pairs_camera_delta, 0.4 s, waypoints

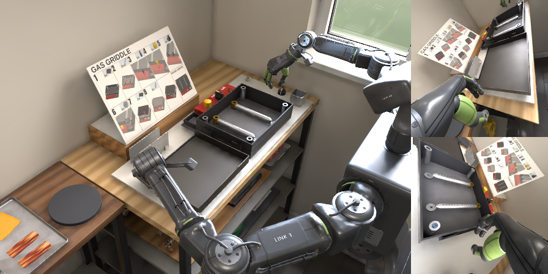R 289 -219 1703, 1 68 74, -99 9 -8, 24, tips 15 27 125, 24 66 126, 7 66 125, -10 40 66, -22 39 60. L -136 142 1189, -4 76 65, 9 65 -75, 36, tips 15 -22 124, 24 -72 125, 6 -73 125, -10 -40 66, -22 -39 59. Base. Camera 1929, 2 -77 -64

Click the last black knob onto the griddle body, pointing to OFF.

R: position x=-1 y=-1 z=+7 rotation rx=-0.3 ry=+0.1 rz=-0.1 grip=+1 thumb thumb_x=+0 thumb_y=+0 thumb_z=+0 index index_x=-1 index_y=+0 index_z=+0 middle middle_x=+0 middle_y=+0 middle_z=+0 ring ring_x=+0 ring_y=+0 ring_z=+0 little little_x=+0 little_y=+0 little_z=+0 | L: position x=-1 y=-3 z=+5 rotation rx=-0.2 ry=+0.0 rz=+0.0 grip=+1 thumb thumb_x=+0 thumb_y=+0 thumb_z=+0 ring ring_x=+0 ring_y=+0 ring_z=-1 little little_x=+0 little_y=+0 little_z=-1 | base forward=-4 left=+4 turn_left=-0.5
